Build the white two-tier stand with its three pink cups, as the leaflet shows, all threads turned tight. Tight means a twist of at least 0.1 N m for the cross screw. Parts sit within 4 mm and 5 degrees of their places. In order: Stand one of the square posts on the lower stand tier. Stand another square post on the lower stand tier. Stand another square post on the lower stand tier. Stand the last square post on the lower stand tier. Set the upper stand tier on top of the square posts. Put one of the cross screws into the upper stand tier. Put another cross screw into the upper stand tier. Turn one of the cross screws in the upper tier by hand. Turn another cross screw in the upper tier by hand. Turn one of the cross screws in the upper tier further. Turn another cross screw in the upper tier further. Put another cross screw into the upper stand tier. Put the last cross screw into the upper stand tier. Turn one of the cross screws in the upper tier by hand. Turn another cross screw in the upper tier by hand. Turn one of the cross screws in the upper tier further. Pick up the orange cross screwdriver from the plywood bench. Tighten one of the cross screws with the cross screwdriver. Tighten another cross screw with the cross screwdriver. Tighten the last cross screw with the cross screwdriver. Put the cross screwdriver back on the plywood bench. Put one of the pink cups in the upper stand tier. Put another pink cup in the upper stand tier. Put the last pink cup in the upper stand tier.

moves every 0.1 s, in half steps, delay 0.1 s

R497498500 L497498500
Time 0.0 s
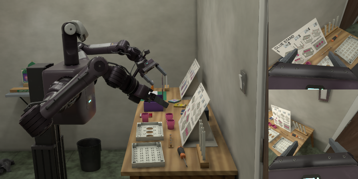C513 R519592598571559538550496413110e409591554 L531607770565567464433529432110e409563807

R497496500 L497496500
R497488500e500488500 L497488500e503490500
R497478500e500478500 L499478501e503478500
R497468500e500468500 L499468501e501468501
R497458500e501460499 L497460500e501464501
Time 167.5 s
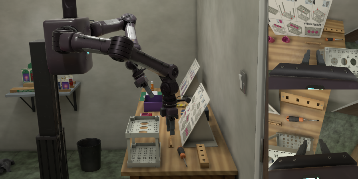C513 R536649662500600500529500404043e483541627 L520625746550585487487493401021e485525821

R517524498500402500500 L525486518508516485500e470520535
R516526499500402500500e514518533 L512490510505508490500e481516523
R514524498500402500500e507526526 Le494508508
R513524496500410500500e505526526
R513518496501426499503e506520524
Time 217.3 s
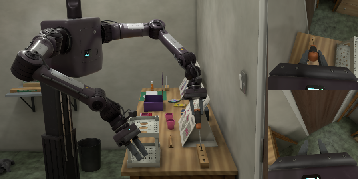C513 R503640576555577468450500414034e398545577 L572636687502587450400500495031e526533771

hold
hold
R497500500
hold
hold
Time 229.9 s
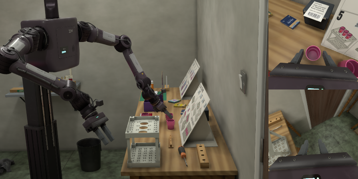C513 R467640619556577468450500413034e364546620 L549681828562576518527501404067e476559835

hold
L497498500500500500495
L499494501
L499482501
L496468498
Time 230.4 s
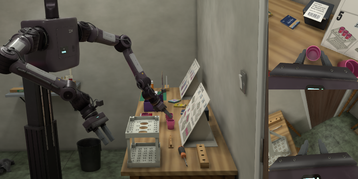C513 R467640619556577468450500413034e364546620 L549680827562577518527501404048e476558835

L491456484
L483450467
L473450444
L462452423
L459452413
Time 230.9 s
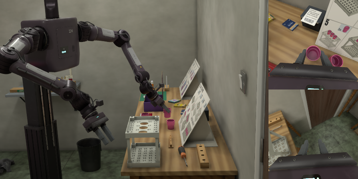C513 R467639619556577468450500413034e364546620 L544669818562577517527500404048e474551841

L459452413
L459454413
L459454413
L459454413
L457454415e524508467
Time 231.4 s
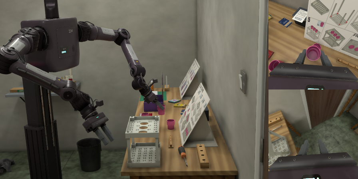C513 R467640619556577468450500413034e364546620 L533656794562576517526500404048e475548841

L458454416
L460454415
L457454415
L460456418
L469466436e526530430
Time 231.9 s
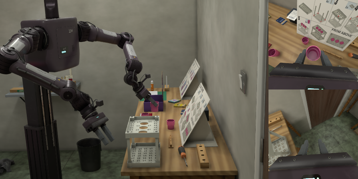C513 R467640619556577468450500413034e364546620 L522643770562576517526500403048e481554830

L478480458e522512442
L479484462499500501500e530478438
L480484467e540436420
L483480470e538420411
L475472452e529414387
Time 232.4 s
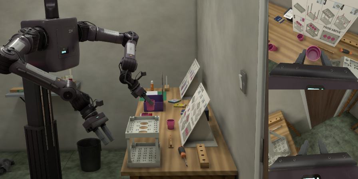C513 R467640619556577468450500413034e364546620 L516637758562577516526500403048e489551812

L464462428501502501500e517408362
L463460412503508500500e498418361
L465466405501518499500e484434382
L472476407500528500500e478446411
L478486414499534501500e483466445
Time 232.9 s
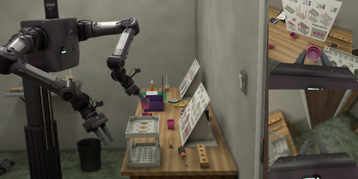C513 R466640618556577468450500413034e364546620 L508628736564576511516501401048e491529779

L485496424499536501500
L492502432499538501500
L494504437499538501500
R499498501 L495506442500538500500
L495508447500538500500e508512517
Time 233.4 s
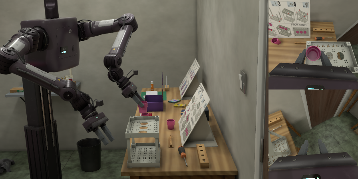C513 R467640619556577468450500413034e364546620 L505628716563577489482501402048e488524771

L495508450497536500500e511520533
L498510453497536500500e510520534
L499510455499538501500e510516529
L498510453499538501500e510520526
L496512452500538500500e505520520
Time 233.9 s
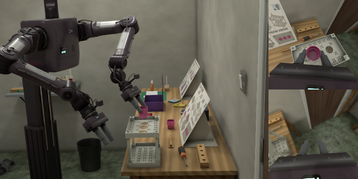C513 R466639619556577468450500413034e364546620 L505631701555577468449501414048e491527777

L498508459499534499500e504516516
L497506467497528500500e502514514
L498504483499516501500e504518513
Le501508504
L497500503
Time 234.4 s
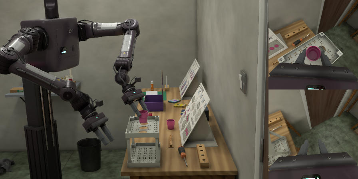C513 R466640618556577468450500413034e364546620 L504633692546577455430501429048e492532781

hold
hold
hold
L500500506
hold
hold
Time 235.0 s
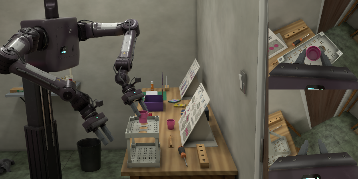C513 R466640618556577468450500413034e364546620 L504634692546577455430501429048e492532781

L498498504
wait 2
L498508504
L500520506e501526504
L500530506e502538509
L500532506497502500500e500532506
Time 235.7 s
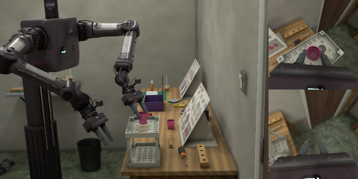C513 R466640618556577468450500413034e364546620 L504636692546577456430501429048e492534782

L498528504e499522499
L498522504500500500500
L497524503
L499526501e497526497
L500526503e497530503
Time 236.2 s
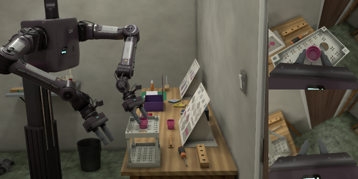C513 R466640619556577468450500413034e364546620 L504644693546577455430500429048e492540782

L498520504e497528506
L498510504
hold
hold
hold
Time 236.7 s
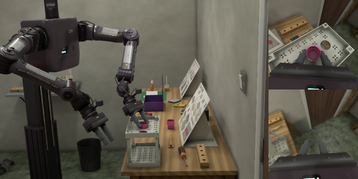C513 R466640619556577468450500413034e364546620 L504649693546577455430500429048e491546783

L499498501500500500510
hold
hold
hold
L498492504
L495478507
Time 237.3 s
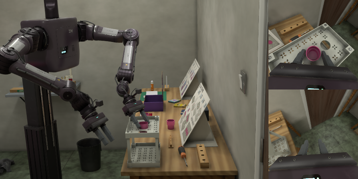C513 R466640619556577468450500413034e364546620 L504649693546577455430500429058e491546783

L491454511
L485432516
L488430525500498500500
L497450535500496500500
L512476551501490501500
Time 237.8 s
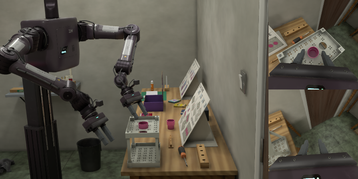C513 R466640619556577468450500413034e364546620 L502636696546577455430500429058e493539789

L528498575503484503500
L537512594501478504503e500492559
L541514601501476504500
L542514602501476501500
L539516602501476501500e485512573
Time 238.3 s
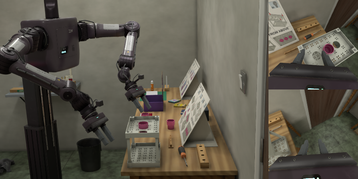C513 R467640619556577468450500413034e364546620 L510635716550579464442499418058e492536804

L541520604501476501504e480518576
L541524601501476501500
L540530599501476501500e476518557
L538536598501476499500e475524553
L538540595501474499500e478524542
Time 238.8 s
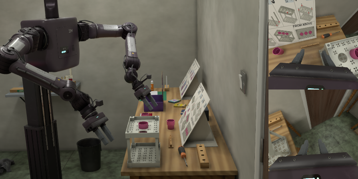C513 R466640619556577468450500413034e364546620 L521641744556580477462500407062e487539824

L537544594501476499503e479524536
L536550589500476497500e480528529
L536552589500476497500e487524515
L534554588500476497500e493520507
L533554586499476496500e496518501
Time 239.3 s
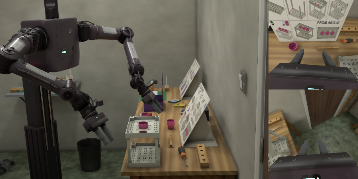C513 R466639619556577468450500413034e364546620 L532654769561579492485501401065e481546834

L533552586499476496500
L532548582499478496503
L524542568499482496500
L515528546500488497500
L507512526
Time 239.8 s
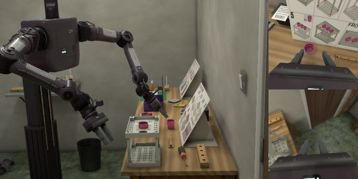C513 R467639619556577468450500413034e364546620 L541669791564577504506500400065e480552834

L502502511500498500500
hold
L497498500
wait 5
L499498499
hold
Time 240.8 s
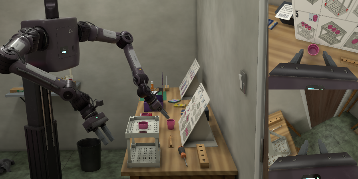C513 R467640619556577468450500413034e364546620 L542670794564577506509500400068e479553834

L497498500
hold
hold
L504512502
L513526502
L517534501500498500500
